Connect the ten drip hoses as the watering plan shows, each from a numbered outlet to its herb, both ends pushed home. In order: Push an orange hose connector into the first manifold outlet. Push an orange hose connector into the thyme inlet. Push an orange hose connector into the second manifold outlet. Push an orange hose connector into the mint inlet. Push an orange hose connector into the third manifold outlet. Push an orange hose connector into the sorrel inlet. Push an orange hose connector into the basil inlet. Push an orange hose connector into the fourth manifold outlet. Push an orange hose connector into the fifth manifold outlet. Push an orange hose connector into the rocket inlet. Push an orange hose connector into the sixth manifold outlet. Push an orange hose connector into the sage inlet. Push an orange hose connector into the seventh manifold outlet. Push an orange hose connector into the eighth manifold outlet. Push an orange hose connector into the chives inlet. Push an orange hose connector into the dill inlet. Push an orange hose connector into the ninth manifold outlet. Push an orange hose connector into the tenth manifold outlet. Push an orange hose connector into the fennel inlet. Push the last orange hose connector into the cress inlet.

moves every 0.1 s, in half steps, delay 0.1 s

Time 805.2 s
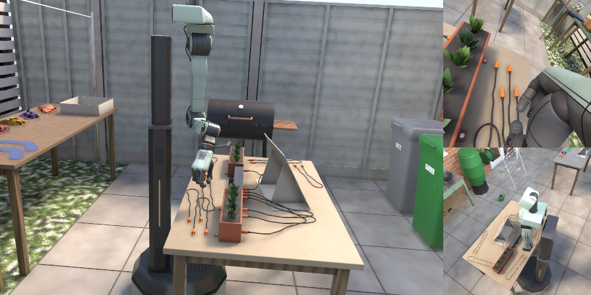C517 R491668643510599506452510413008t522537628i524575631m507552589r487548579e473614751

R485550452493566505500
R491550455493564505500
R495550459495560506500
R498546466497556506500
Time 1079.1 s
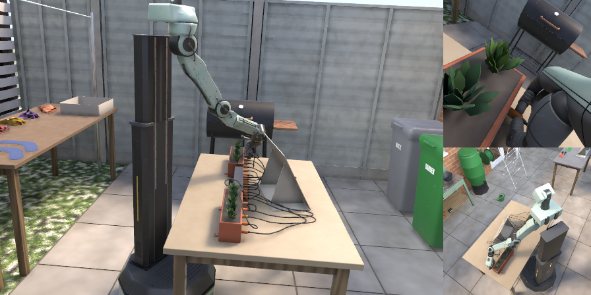C517 R557692825489599503500497600000t522542628i524568630m508554576r487552568e504596751

R480504498501508502500
R477504498
R475504497498500501500
R473506498t505522488
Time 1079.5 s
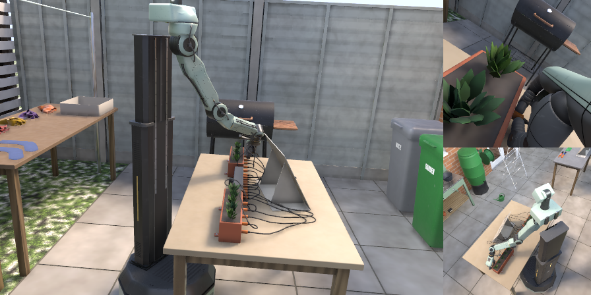C517 R556692825489599505506496600000t520543628i524569631m508554576r487552567e500600749

R473506498
R472506496
R479504496
hold
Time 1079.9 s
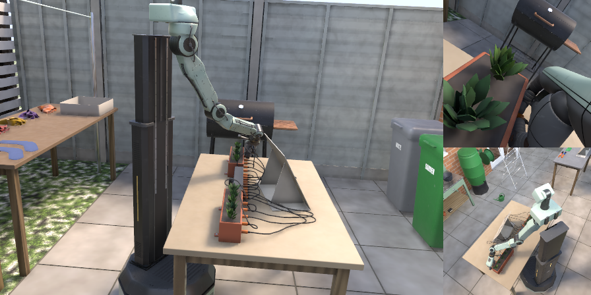C517 R554692825488599504506496600000t519543628i524569631m508554576r487552567e499600749

hold
hold
R494504499t503511495i502488494
R507504500t501500500i500499500
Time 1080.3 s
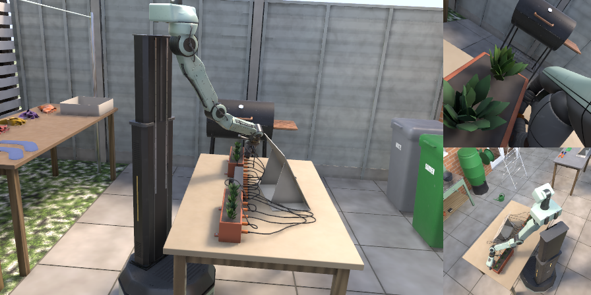C517 R554692825488599504506496600000t519543628i524569631m508554576r487552567e499600749

R507502500t499500500i500501500
Rt499500500
R506500501t499500499
R507496500i500501499
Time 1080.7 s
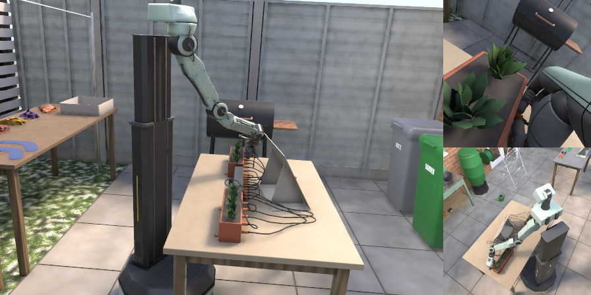C517 R555692825488599504505497600002t519541628i524570631m508554576r487552567e501598750

R506486499t499496500i499505500m500500501r500500501
R503476498t501491500i498511499m500499506r500498505
R503460498t502488501i498511500m500500507r500499506
R509446495499500498500t503488501i499511500m500500507r500499506
